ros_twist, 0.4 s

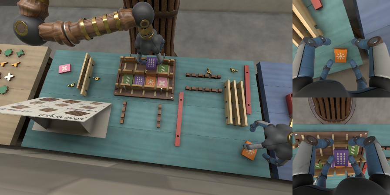R 333 51 928, -9 8 -99, 70 71 -1, 73, tips 0 -46 178, 44 0 177, 2 47 178, -48 -2 178. L 723 581 877, 0 -1 -100, -35 94 -1, 95, tips 0 57 179, 58 0 179, 0 -57 179, -57 0 179. Base. Camera 804 115 1604, -32 -9 -94, -11 99 -6

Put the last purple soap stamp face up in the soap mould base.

right_twist: {linear: {x: -0.001, y: 0.000, z: 0.000}, angular: {x: 0.00, y: 0.00, z: 0.00}}
right_gripper: {position: 0.069}
right_thumb: {thumb_x: 0.000, thumb_y: 0.000, thumb_z: 0.000}
right_index: {index_x: 0.000, index_y: 0.000, index_z: 0.000}
right_middle: {middle_x: 0.000, middle_y: 0.000, middle_z: 0.000}
right_ring: {ring_x: 0.000, ring_y: 0.000, ring_z: 0.000}
left_twist: {linear: {x: -0.001, y: 0.003, z: -0.016}, angular: {x: 0.00, y: 0.00, z: 0.00}}
left_gripper: {position: 0.095}
left_thumb: {thumb_x: 0.000, thumb_y: 0.000, thumb_z: 0.000}
left_index: {index_x: 0.000, index_y: 0.000, index_z: 0.000}
left_middle: {middle_x: 0.000, middle_y: 0.000, middle_z: 0.000}
left_ring: {ring_x: 0.000, ring_y: 0.000, ring_z: 0.000}
cmd_vel: {linear: {x: 0.000, y: 0.000}, angular: {z: 0.000}}
